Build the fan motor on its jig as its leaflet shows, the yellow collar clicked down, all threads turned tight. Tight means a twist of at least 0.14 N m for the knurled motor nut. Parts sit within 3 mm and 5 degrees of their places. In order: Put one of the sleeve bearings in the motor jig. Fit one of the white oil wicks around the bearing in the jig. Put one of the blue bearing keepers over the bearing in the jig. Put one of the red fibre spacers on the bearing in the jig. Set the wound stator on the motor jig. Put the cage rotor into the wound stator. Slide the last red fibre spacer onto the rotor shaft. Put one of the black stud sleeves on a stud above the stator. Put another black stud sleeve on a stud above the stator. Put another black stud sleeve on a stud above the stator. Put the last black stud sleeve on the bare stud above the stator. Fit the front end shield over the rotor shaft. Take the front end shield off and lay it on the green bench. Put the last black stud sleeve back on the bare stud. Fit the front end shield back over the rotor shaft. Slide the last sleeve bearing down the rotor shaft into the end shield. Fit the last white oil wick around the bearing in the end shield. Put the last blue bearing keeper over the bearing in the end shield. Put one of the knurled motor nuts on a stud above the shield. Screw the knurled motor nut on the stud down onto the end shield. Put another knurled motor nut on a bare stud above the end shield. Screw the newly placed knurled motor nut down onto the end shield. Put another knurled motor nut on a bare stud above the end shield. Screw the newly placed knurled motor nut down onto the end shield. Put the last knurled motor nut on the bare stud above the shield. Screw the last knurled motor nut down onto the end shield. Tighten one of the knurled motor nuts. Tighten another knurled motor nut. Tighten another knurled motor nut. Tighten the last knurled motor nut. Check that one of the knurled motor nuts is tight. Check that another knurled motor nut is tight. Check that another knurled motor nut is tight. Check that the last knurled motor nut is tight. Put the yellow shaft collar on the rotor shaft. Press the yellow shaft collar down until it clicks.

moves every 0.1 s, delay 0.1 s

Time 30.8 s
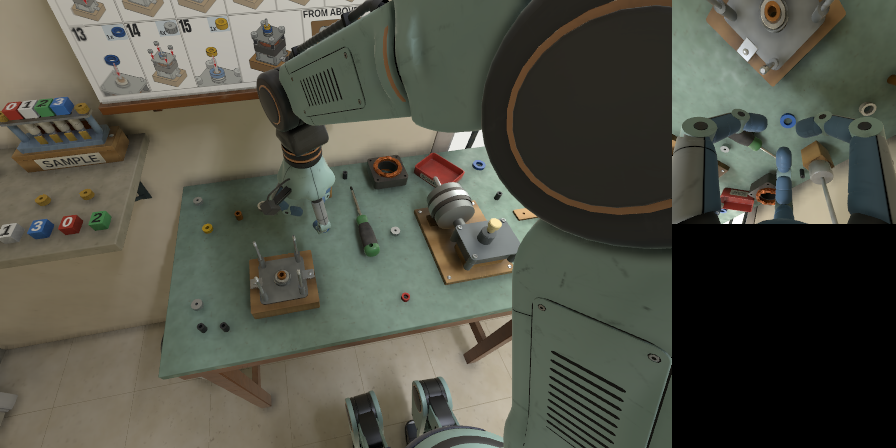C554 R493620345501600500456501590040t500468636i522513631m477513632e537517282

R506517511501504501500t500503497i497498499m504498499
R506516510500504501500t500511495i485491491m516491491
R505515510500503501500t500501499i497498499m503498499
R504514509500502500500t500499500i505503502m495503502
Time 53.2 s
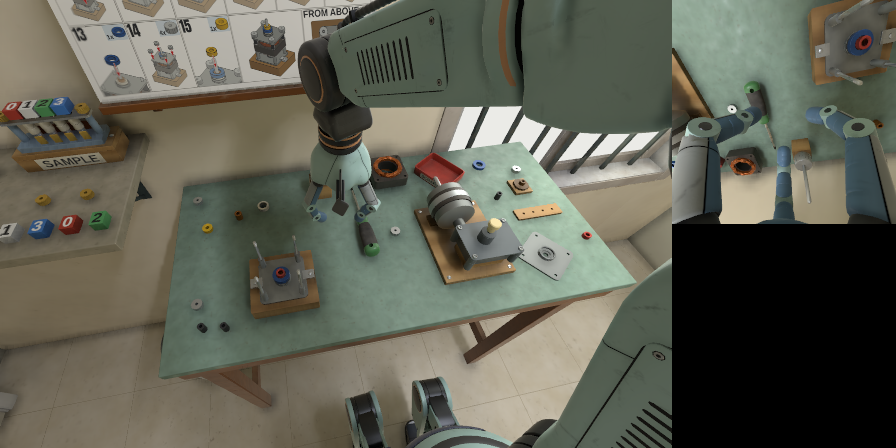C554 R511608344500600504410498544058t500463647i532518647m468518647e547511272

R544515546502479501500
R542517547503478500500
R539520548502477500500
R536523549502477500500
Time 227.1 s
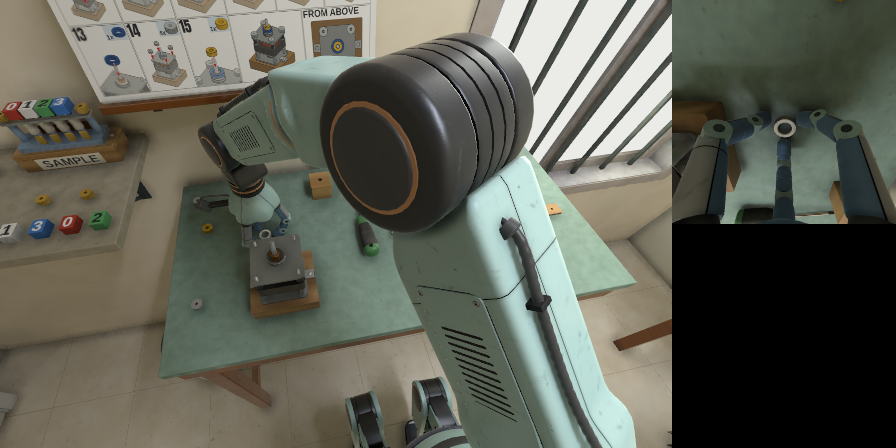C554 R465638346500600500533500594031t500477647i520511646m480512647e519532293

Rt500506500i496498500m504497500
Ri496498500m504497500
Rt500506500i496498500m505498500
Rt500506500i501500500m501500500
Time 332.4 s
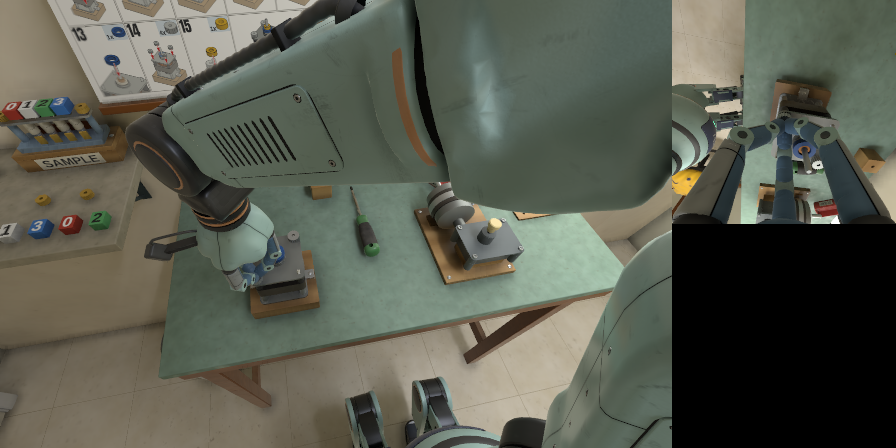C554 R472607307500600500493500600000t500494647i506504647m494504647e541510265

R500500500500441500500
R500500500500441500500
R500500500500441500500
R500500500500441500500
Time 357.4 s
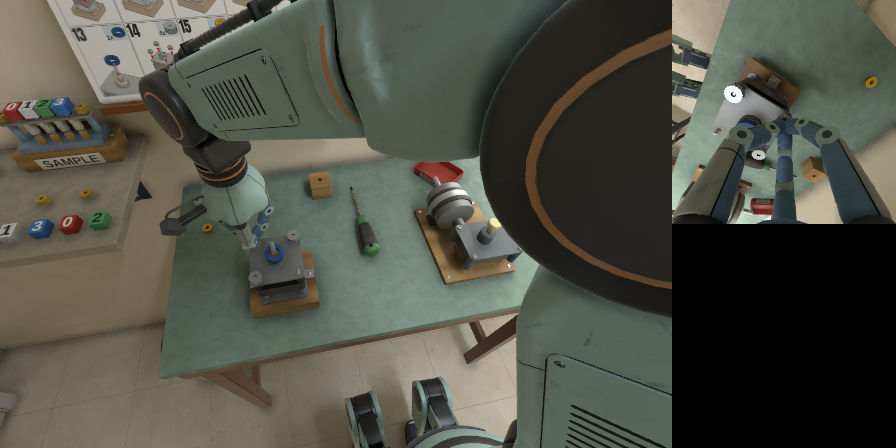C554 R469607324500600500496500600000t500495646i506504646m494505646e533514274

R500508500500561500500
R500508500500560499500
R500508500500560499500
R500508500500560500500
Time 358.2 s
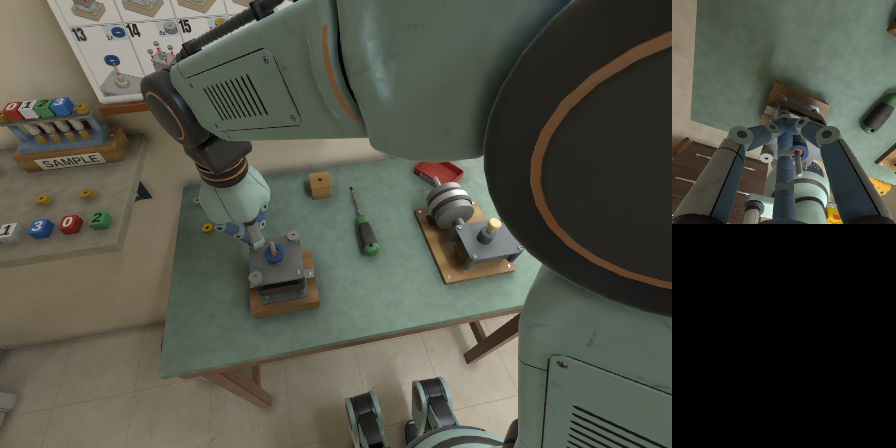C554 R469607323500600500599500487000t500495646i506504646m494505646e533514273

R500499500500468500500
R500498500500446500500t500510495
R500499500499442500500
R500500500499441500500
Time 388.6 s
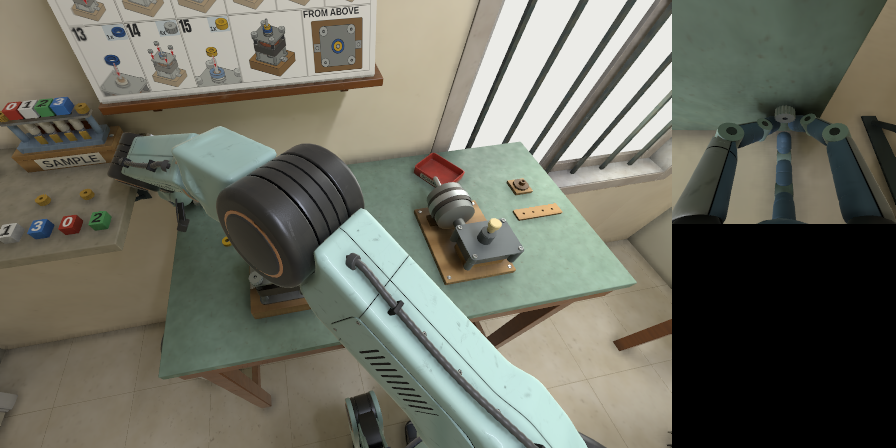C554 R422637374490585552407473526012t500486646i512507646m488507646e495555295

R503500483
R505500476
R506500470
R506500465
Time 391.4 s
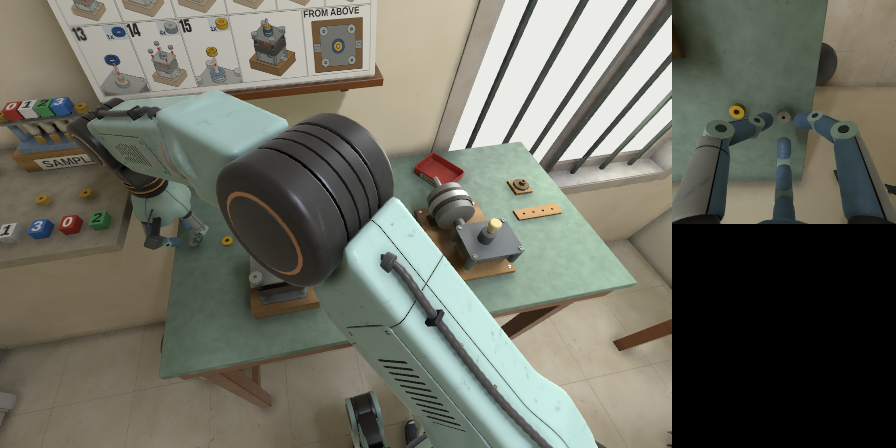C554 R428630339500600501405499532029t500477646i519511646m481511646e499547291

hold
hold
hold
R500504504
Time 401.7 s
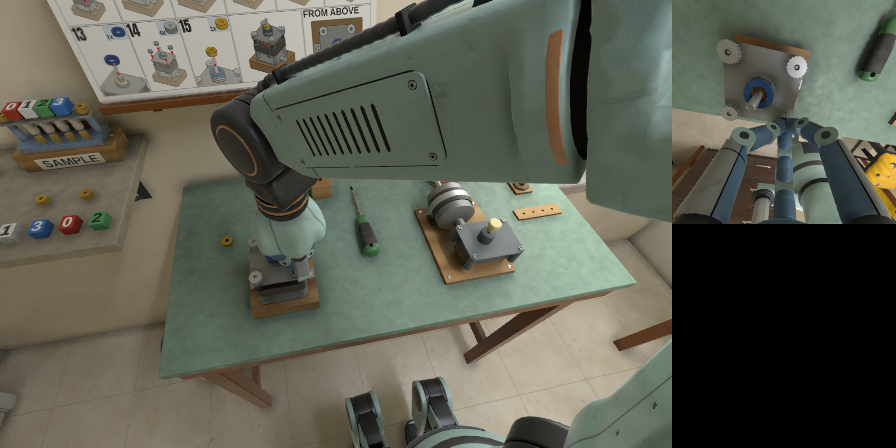C554 R489606310499600500600501507000t500495647i506505647m494505647e550507260

R500500500500441500500
R500500500500441500500
R500500500500441500500
R500500500499441500500
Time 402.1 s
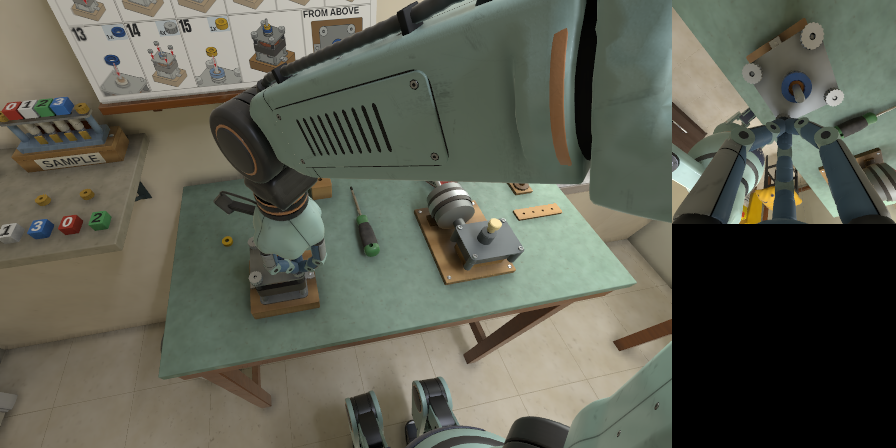C554 R489606310500600500558500582000t500495647i506504647m494505647e550507260

R500500500499441500500
R500500500500441500500t500505498i495496497m504497497
R500500500500440500500t500504498i496497497
R500500500500441500500
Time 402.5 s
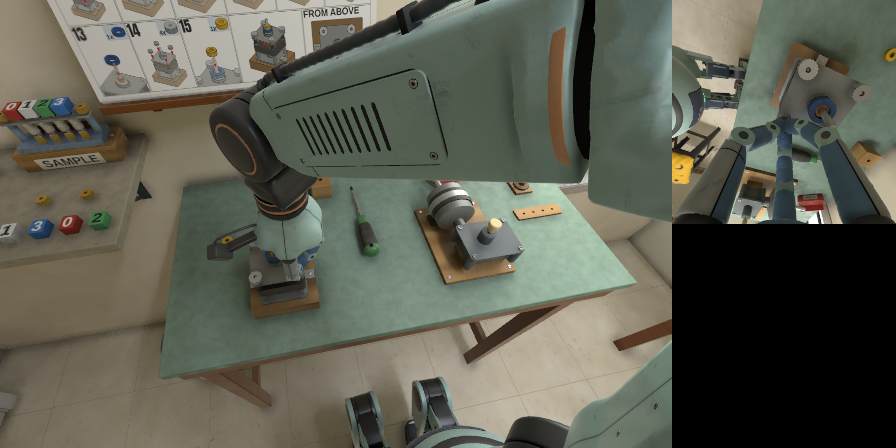C554 R489606310500600500474500597000t500494647i506505647m493505647e550507260

R500500500499441500500
R500500500499441500500
R500500500500441500500
R500500500500442500500i495497497
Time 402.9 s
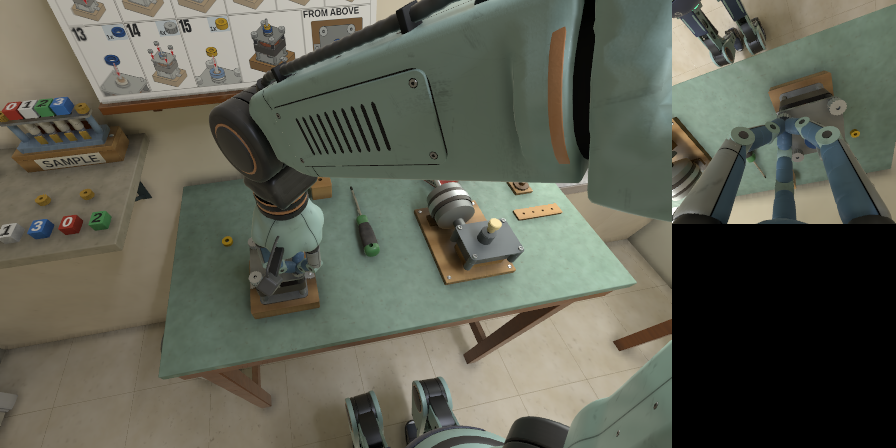C554 R489606310500600500409500541000t500494647i507505647m493505647e550507260

R500500500500441500500t500504497
R500500500500440500500
R500500500500441500500m504497498
R500500500499441500500t500504498
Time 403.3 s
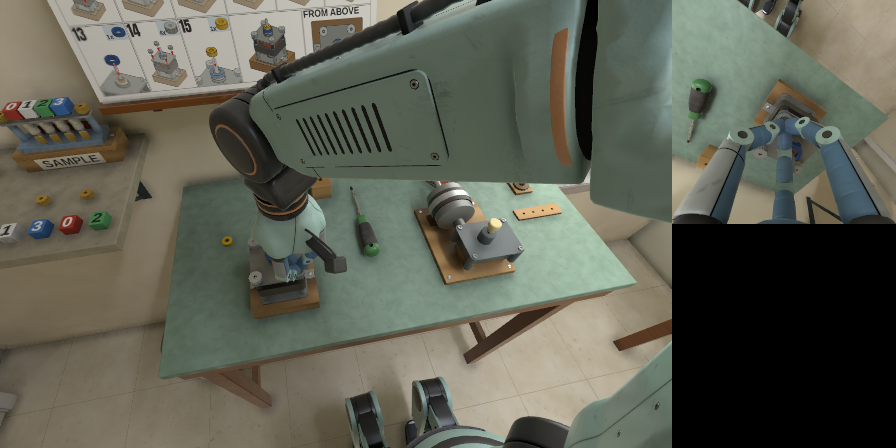C554 R489606310500600500410500456000t500494647i507505647m493505647e550507260

R500500500499441500500i496498498m504498498
R500501500500441500500
R500500500500440500500
R500500500500444500500
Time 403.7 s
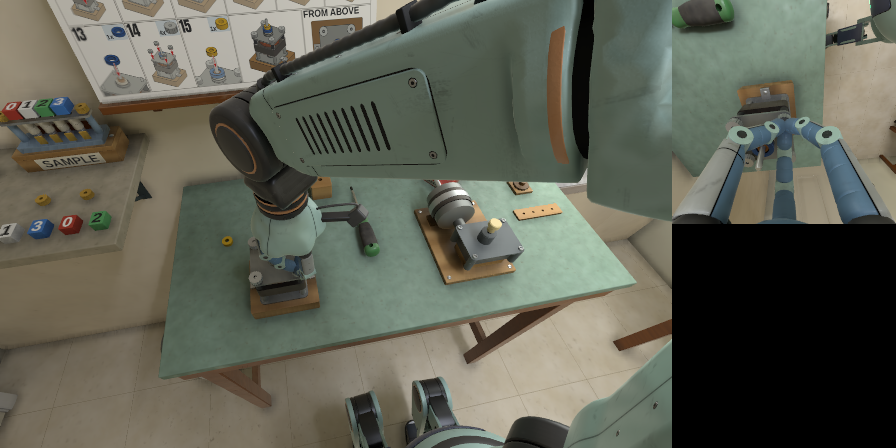C554 R489606310500600500477500403000t500494647i507505647m493505647e550507260

R500500500500466500500
R500500500500488500500
hold
hold
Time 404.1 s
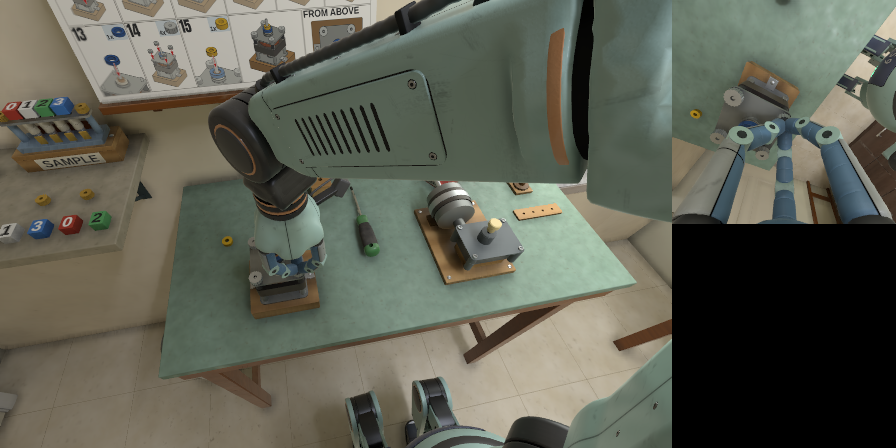C554 R489606310500600500519500402000t500494647i507505647m493505647e550507260

R500502500500476500500
R500504500500459500500
R500506500500491500500
R500507500500534500500t500505498i494496497m506496497
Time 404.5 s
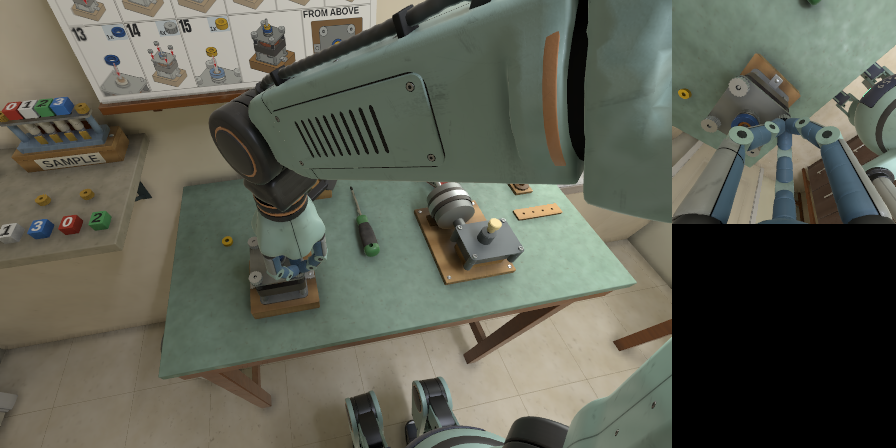C554 R489607310500600500549500413000t500494647i507505647m493505647e550507261

R500507500500555500500t500510496i490494494m510494494
R500507500500559500500t500511495i488493493m511493493
R500507500500561500500t500510495
R500507499500561500500t500510495
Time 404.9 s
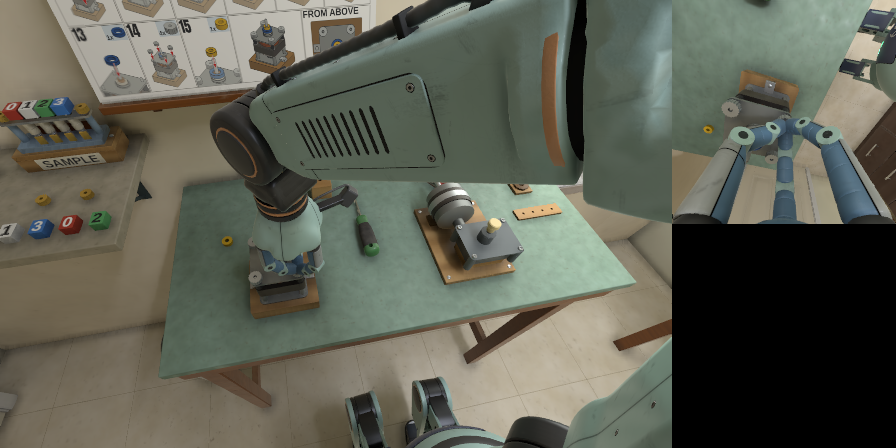C554 R489607310500600501475501403000t500496646i506505646m494506646e550507260

R500507499499561500500i488491493m511492493
R500507500499561500500
R499507500500560500500
R499507500500561500500
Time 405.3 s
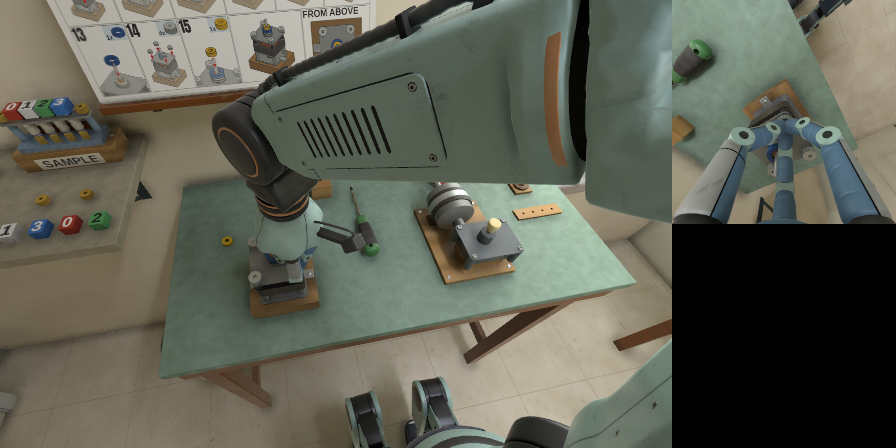C554 R489607310500600500409500459000t500496646i506505646m494505646e550507260

R499507500500560500500i488492493
R499507500500560500500
R499507501500560500500
R499507501500560500500
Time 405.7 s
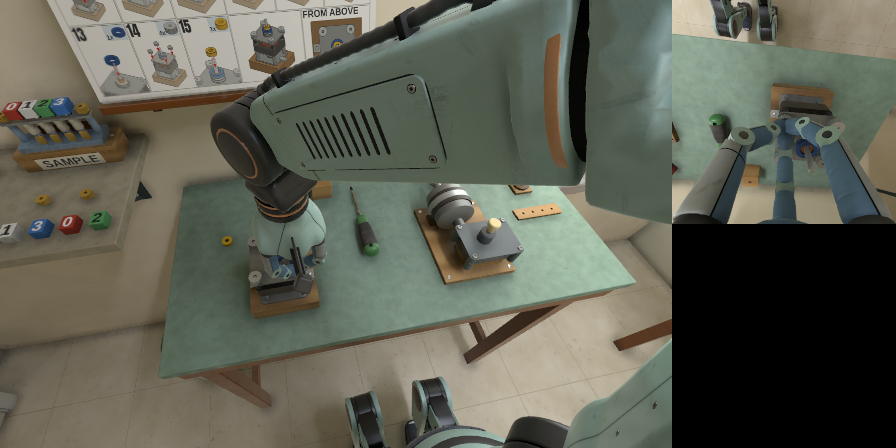C554 R489607310500600501410500544000t500496646i506505646m494505646e550507261

R499507501500561500500
R500507501500561500500
R500507501500560500500
R500507502500560500500
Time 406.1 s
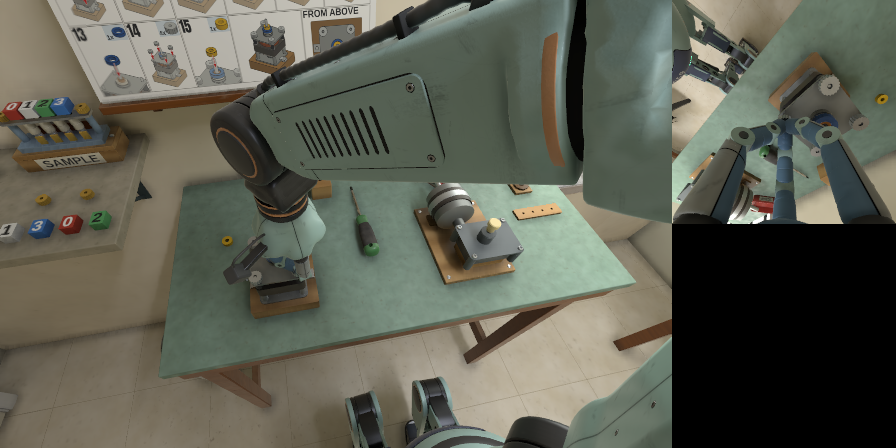C554 R489607310500600500476500597000t500495647i506505646m494505646e550507261

R500507502500561499500
R500507501501561499500
R501507501501560499500
R501507501500561500500
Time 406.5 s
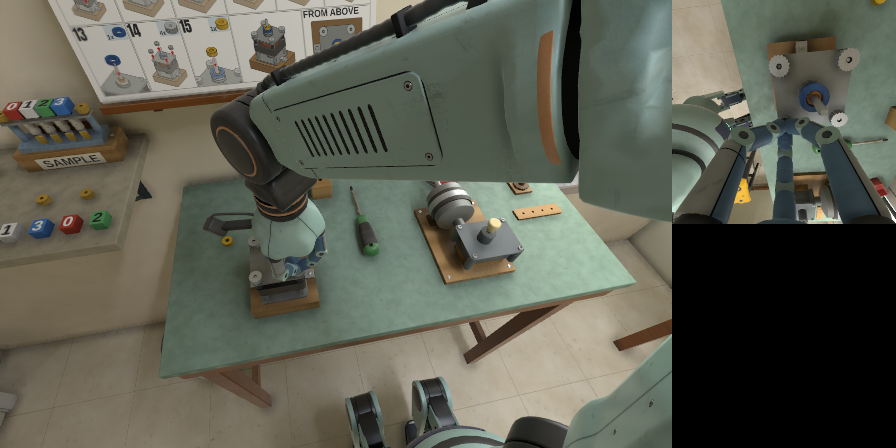C554 R489607310500600500560500580000t500495647i506505646m494505646e550507261

R501507501500560499500
R501507501500561499500
R501505501500560499500
R502503501500553499500
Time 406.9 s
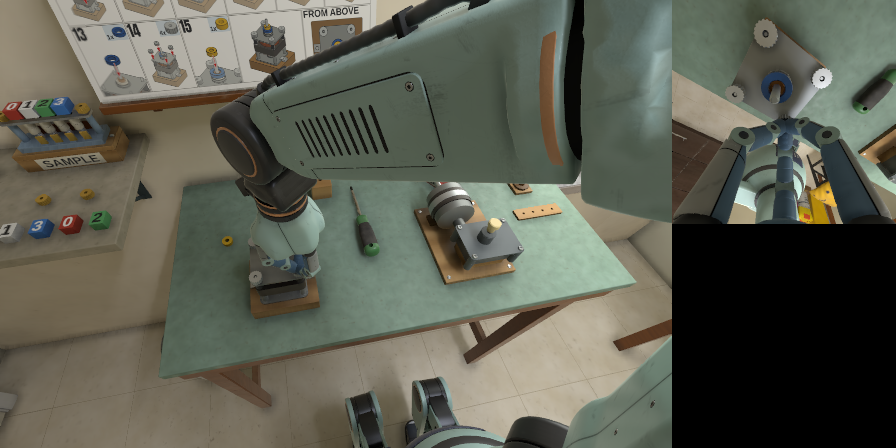C554 R489607310499600500600501505000t500495647i506505646m494505646e550507261

R501500501500512499500
R501498500500468499500t500510495
R500498500500446500500
R500499500500442500500
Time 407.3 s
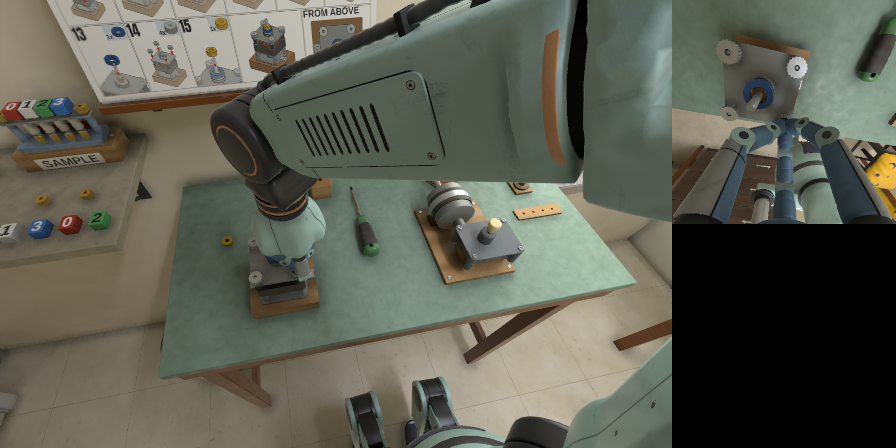C554 R489606310500600500600500507000t500495647i506505647m494505646e550507260

R500500500500441500500
R500500500500441500500
R500500500499441500500
R500500500499441500500
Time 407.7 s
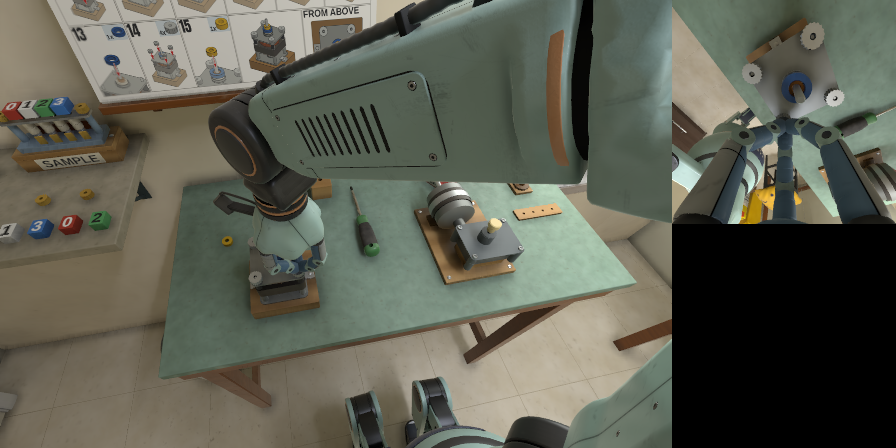C554 R489606310500600500558500582000t500495647i506505647m494505646e550507260

R500500500499441500500t500504498i495496498m504496498
R500500500500441500500i496497498m504497498
R500500500500441501500t500504498
R500500500499442500500
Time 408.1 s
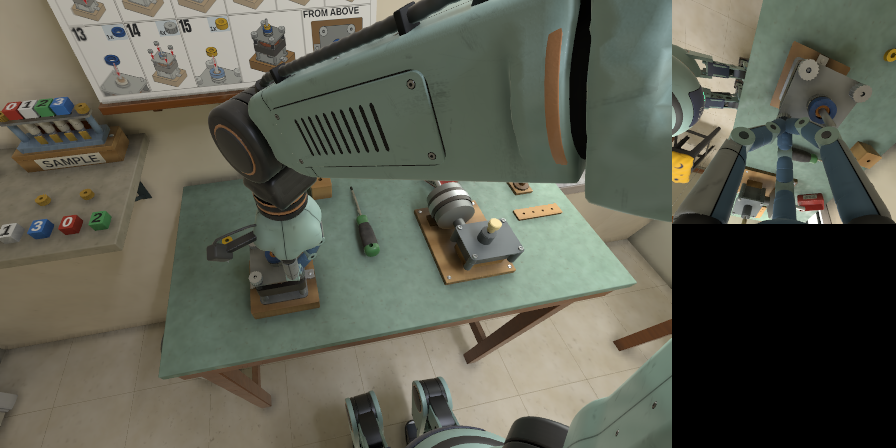C554 R489606310500600500473500596000t500495647i507505647m493505647e550507260

R501500500499441500500
R500501500500441500500
R500500500500441500500t500504498
R500500500500441500500
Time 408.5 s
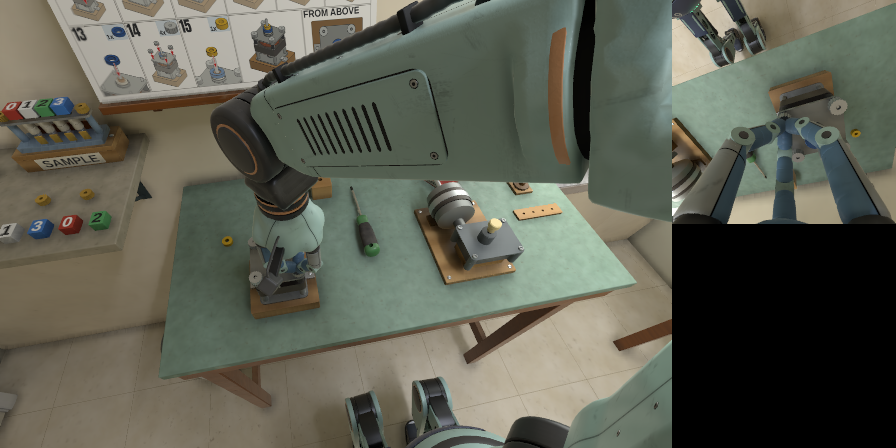C554 R489606310500600500409500541000t500495647i507505647m493505647e550507260

R500500500500441500500m504497497
R500500500500440500500
R500500500499441500500
R500500500499441500500i496497497
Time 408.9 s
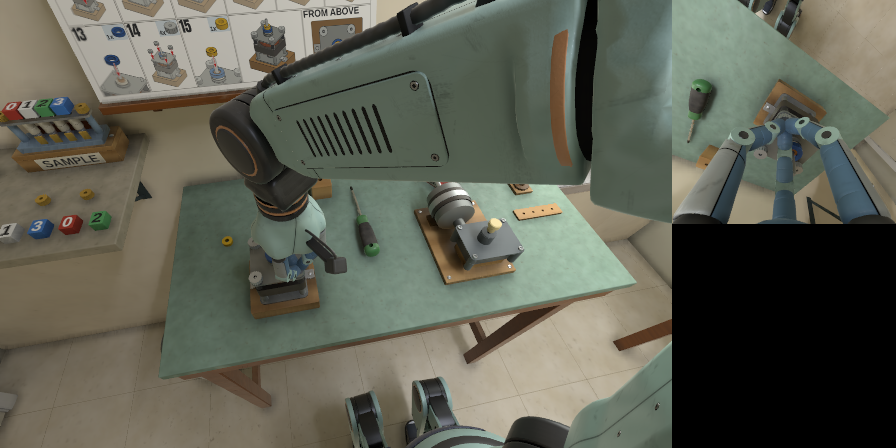C554 R489606310500600500410500456000t500494647i507505647m493505647e550507260

R500500500500441500500
R500500500500441500500t500503497m504497498
R500500500500441500500
R500500500500445500500
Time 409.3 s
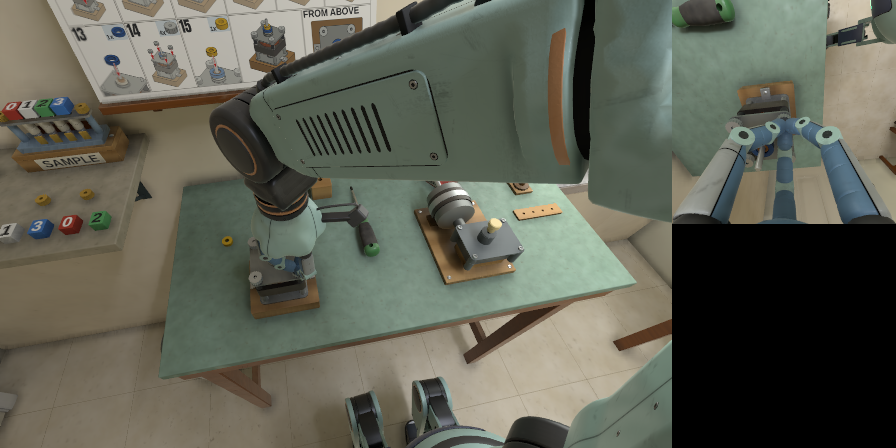C554 R489606310500600500476500403000t500494647i507505647m493505646e550507260

R500500500500465500500t500504498
Ri496498498
R500500500500498500500
hold
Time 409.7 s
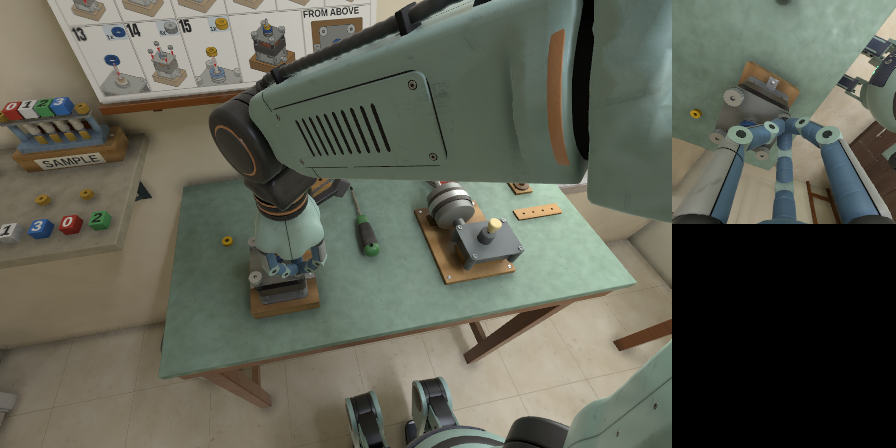C554 R489606310500600500518500402000t500494646i507505647m493505646e550507260

hold
R500502500500476500500
R500504500500459500500
R500506500500491500500
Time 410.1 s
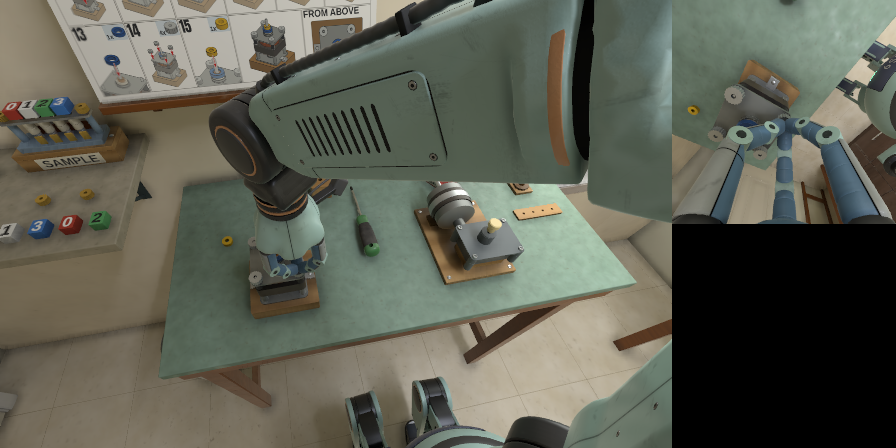C554 R489607310500600500541500409000t500494646i507505647m493505646e550507260

R500507500500534500500
R500507500500555500500t500507497i492495496m508495496
R500507500500560500500t500510495i489493493m511493493
R500507500500560500500
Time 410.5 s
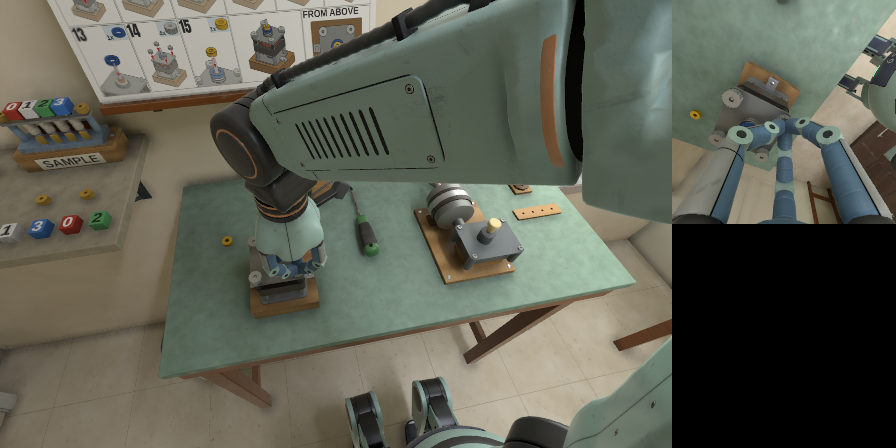C554 R489607310500600501496501400000t500494646i507505646m494505646e550507261

R500507500500561500500
R500507500500561500500i489493494
R500507500499561500500t500510496i488492494m511492494
R500507500499560500500
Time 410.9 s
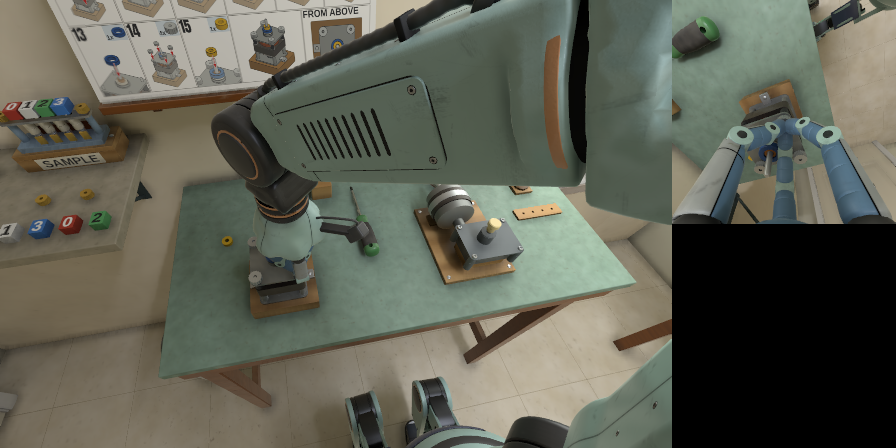C554 R489607310500600501420500440000t500495646i506505646m494505646e550507261

R500507501500560499500
R499507501500561499500i488492493
R499507501500560500500t500511495
R500507501500560500500
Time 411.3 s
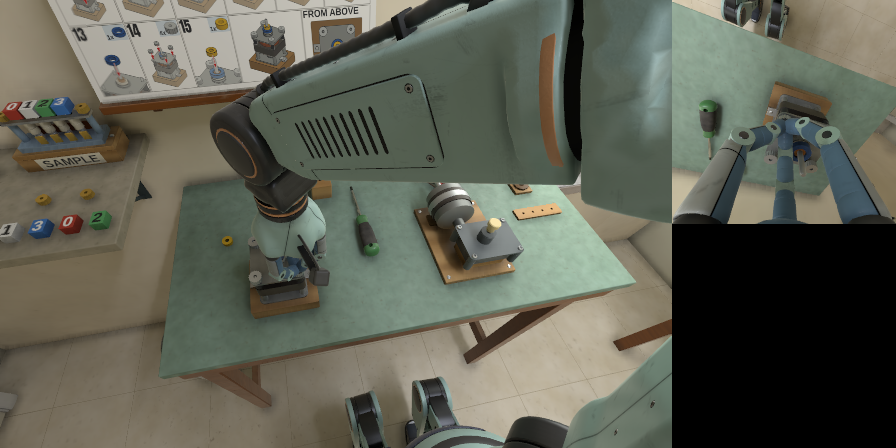C554 R489607310500600500403500524000t500495647i506505647m494505647e550507261

R500507501500560500500
R500508501500561500500t500509495
R500508501501560500500
R500508502501561499500
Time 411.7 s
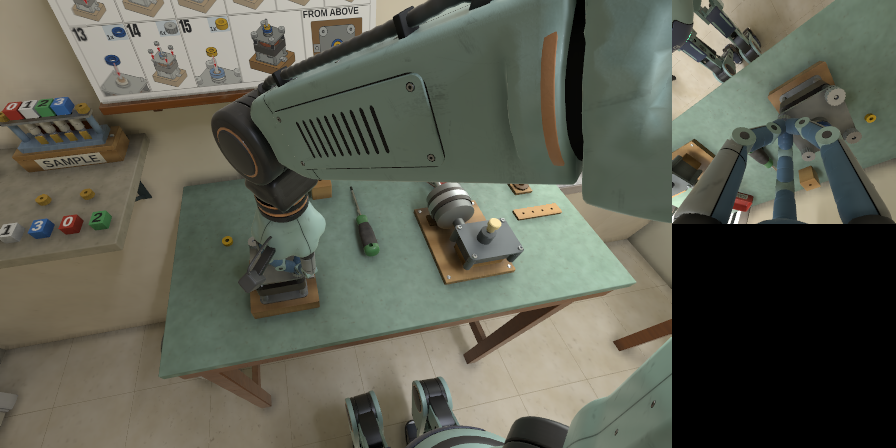C554 R489607310499600500456500590000t500496647i506505647m494505647e550507261

R500507502500561499500
R501507501500561500500
R501507501500560500500
R501507501500561499500
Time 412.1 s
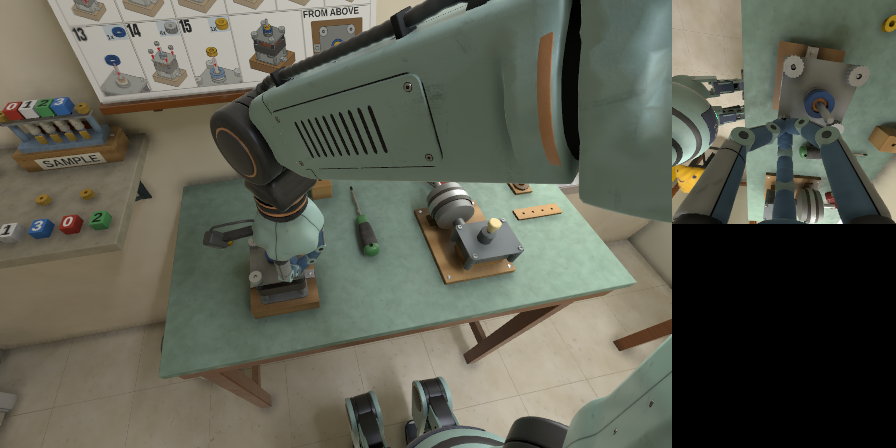C554 R489607310499600500541500591000t500495647i506504647m494505647e550507261

R501507501500561499500
R501507501501561499500t500511495
R501507501501560499500
R501505500500560499500
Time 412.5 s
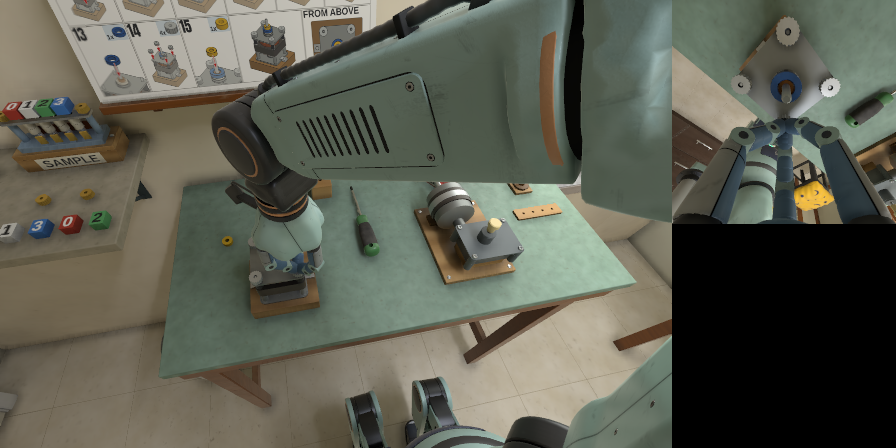C554 R489607310499600500597501526000t500495647i506505647m494505647e550507261

R501503500500552499500
R501500500500512499500t500509495i489492493m510492493
R501499500500468500500i488492493m511492493
R501498500500446500500t500510494
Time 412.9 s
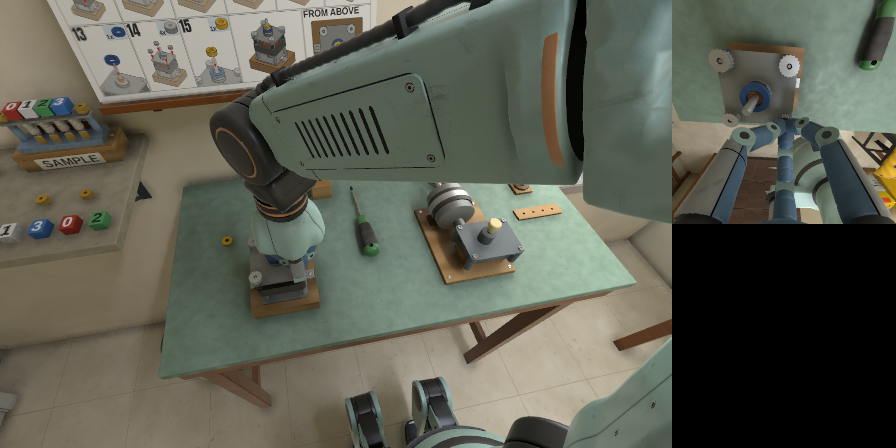C554 R489607310500600500599500487000t500495647i506505647m494505647e550507260

R500499500500441500500
R500500500499440500500i488492492
R500500501499441500500
R500500501500441500500
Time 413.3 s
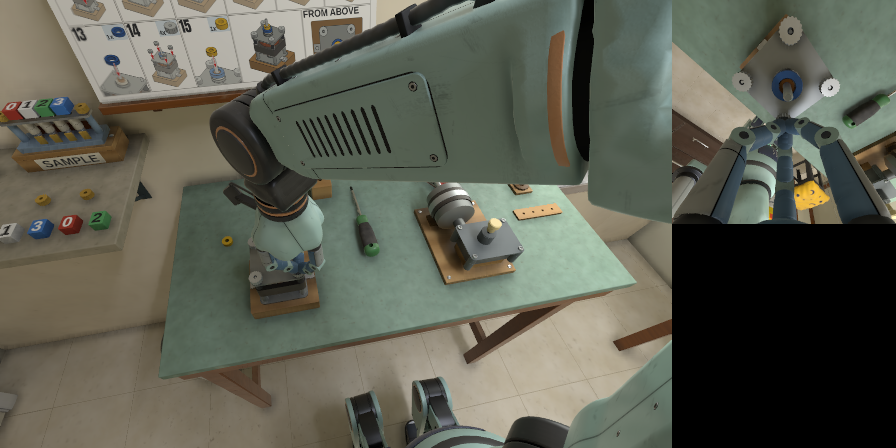C554 R489607310500600500574500567000t500495647i506505647m494505647e550507260

R500500500500442500500
R500500499500441500500t500504498i495496497m504496497
R500500500499441500500i496497497m504497497
R500500500499441500500m504497497
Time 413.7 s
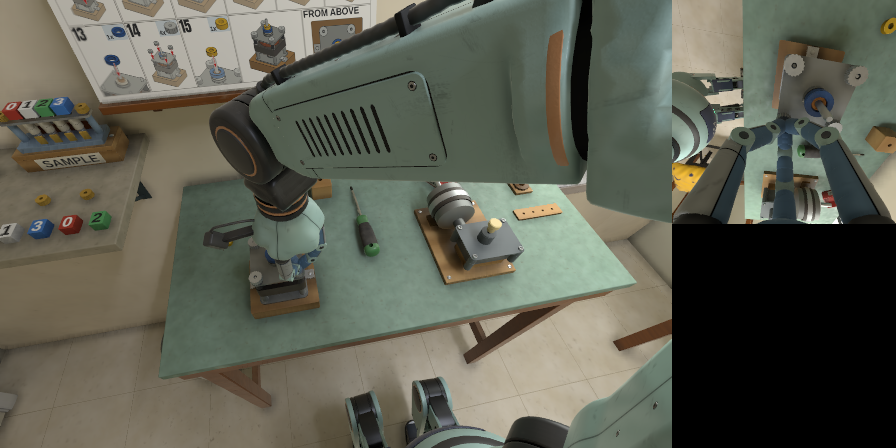C554 R489607310500600500496500600000t500495647i506505647m494505647e550507260

R500500500500440500500
R500500500500440500500
R500500500499441500500t500504498
R500500500499441500500m504497498
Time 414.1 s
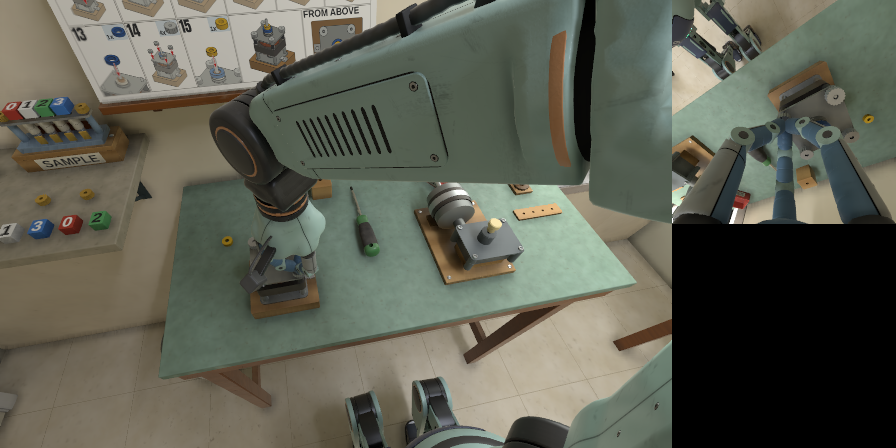C554 R489606310500600500420500560000t500495647i507505647m493505647e550507260

R500500500500441500500
R500500500500440500500
R500500500500441500500
R500500500499441500500
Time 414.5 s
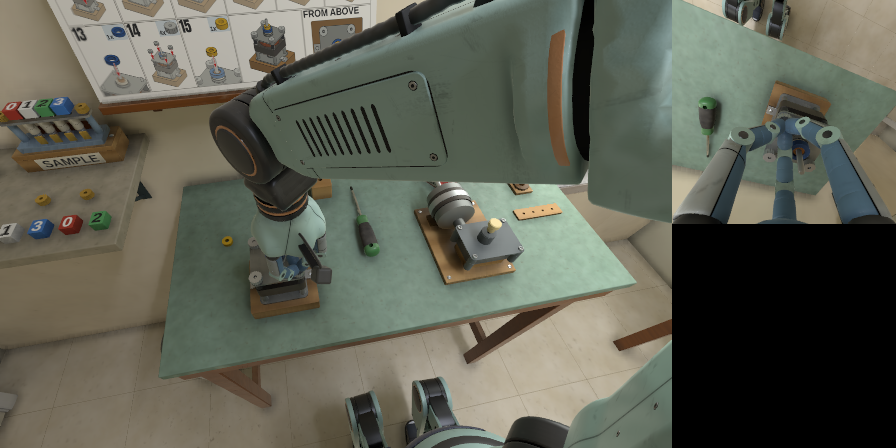C554 R489606310500600500403500476000t500494647i507505647m493505647e550507260

R500500500499441500500
R500501500500441500500
R500500500500441500500
R500500500500441500500i496497497
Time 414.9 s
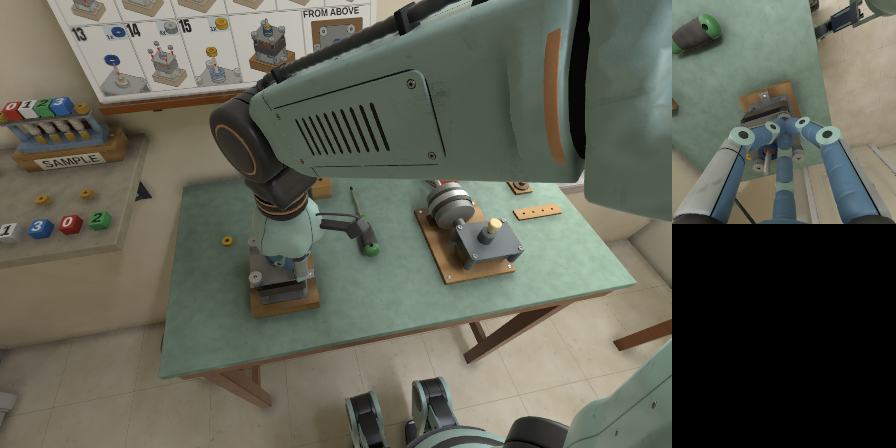C554 R489607310500600500456500410000t500494647i507505647m493505647e550507260

R500500500500445500500
R500500500500465500500
Rt500503498
hold
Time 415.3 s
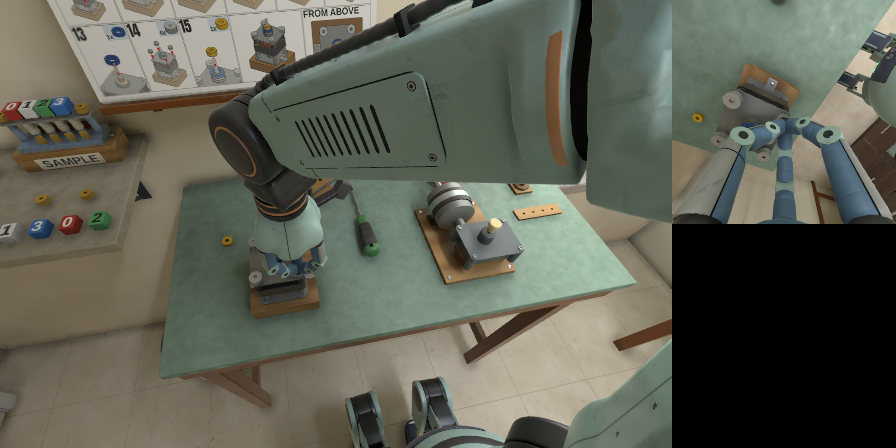C554 R489607310500600500518500402000t500495647i507505647m493505647e550507260

hold
R500502500499476500500
R500504500499459500500
R500506500500490500500t500504498
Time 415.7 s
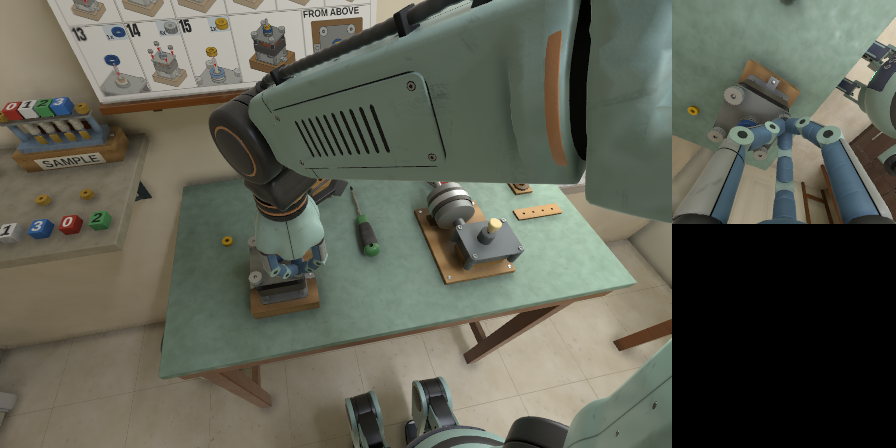C554 R489607310500600500541500409000t500494647i507505646m493505647e550507261

R500507500501534500500t500505498i494496497m505496497
R501507500500555500500t500508496i490494494m509493494
R501507500500559500500t500509495i488493493m511492493
R500507500500561500500
